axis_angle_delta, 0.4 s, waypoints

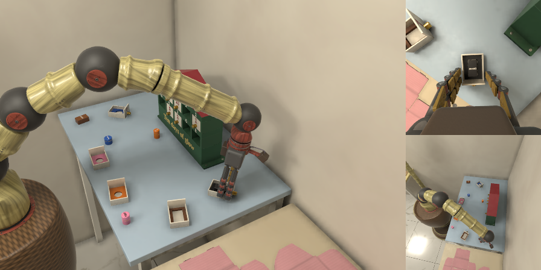R 573 -444 38, -6 13 -99, 92 39 0, 65. Base. Camera -149 -967 881, 61 54 -59, 67 -74 1

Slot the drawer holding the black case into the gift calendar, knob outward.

position: 0.7 -1.6 -0.8; rotation: 0.92 0.38 -0.01 6.5; gripper: 5.3
base: 0.0 0.0 0.0
